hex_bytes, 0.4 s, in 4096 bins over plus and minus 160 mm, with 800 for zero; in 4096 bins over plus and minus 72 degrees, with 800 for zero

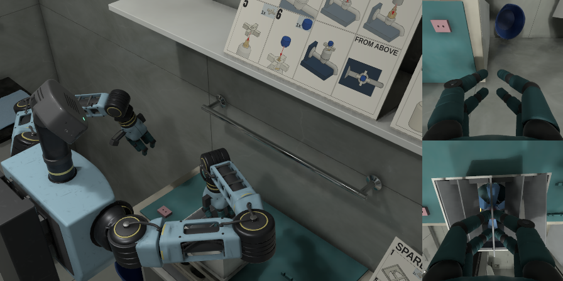R -29 1126 1108, 1 100 1, 68 1 -74, 0, tips 18 -8 131, 19 7 131, -19 9 131, -19 -6 131. L -274 1084 1422, 24 94 23, -68 0 73, 14, tips 19 15 131, 19 -15 131, -19 -15 131, -19 15 131. Camera 1264, -3 60 80, 100 5 0

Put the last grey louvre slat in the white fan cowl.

800800800800800800E3B8007B380680087C7FB80084F808800785807800800800800800800DFC800800800800800800800800800800800800
